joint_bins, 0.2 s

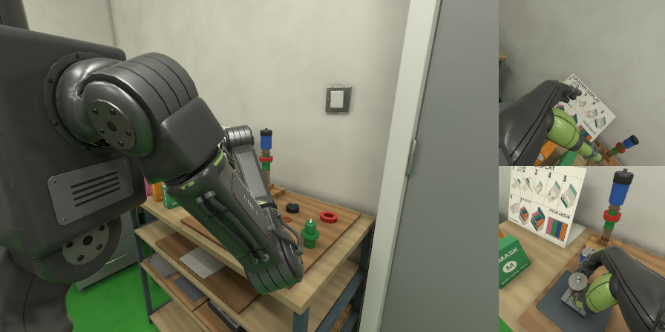R joints 21 24 -23 124 -150 82 -124, 463 -84 951, 5 53 -84, 99 -10 -1, 26, tips 15 26 124, 23 68 125, 7 67 125, -10 43 56, -22 42 51. L joints 10 47 34 135 69 -70 85, 429 299 1219, 53 -81 -25, -84 -54 -3, 96, tips 15 12 123, 21 -106 124, 4 -106 125, -13 -107 122, -28 -104 102. Torso joints 445. Base. Camera -175 -440 1213, 88 38 -29, 39 -92 -1

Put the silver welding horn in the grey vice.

125 129 127 127 127 124 128 31 128 128 128 128 128 128 128 128 128 128 128 128 128 128 128 128 128 128 128 128 128 128 255 128 128 128 128 128 128 128 128 128 128 128 128 128 128 128 128 128 128 128
